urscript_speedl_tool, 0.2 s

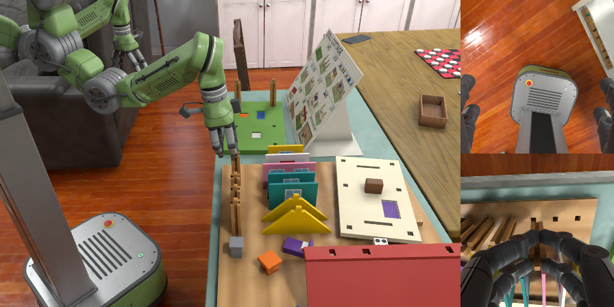R -30 530 776, 14 99 0, 2 0 100, 0, tips 18 -4 147, 18 8 147, -18 12 148, -18 -13 148. L -405 552 1365, 0 100 0, 82 0 -57, 126, tips 18 74 147, 18 -74 147, -18 -74 147, -18 74 147. Base. Camera 679, -2 57 82, 100 4 0

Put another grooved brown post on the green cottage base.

speedl(in_tool([-0.058, 0.146, 0.000, 0.00, 0.00, 0.00]), a=5) # right
rq_move(255) # right
set_thumb([0.000, 0.000, 0.000]) # right
set_index([0.000, 0.006, -0.003]) # right
set_middle([0.000, 0.000, 0.000]) # right
set_ring([0.000, 0.000, 0.000]) # right
speedl(in_tool([0.000, 0.000, 0.000, 0.00, 0.00, 0.00]), a=5) # left
rq_move(0) # left
set_thumb([0.000, 0.000, 0.000]) # left
set_index([0.000, 0.000, 0.000]) # left
set_middle([0.000, 0.000, 0.000]) # left
set_ring([0.000, 0.000, 0.000]) # left
set_base([0.000, 0.000, 0.00])
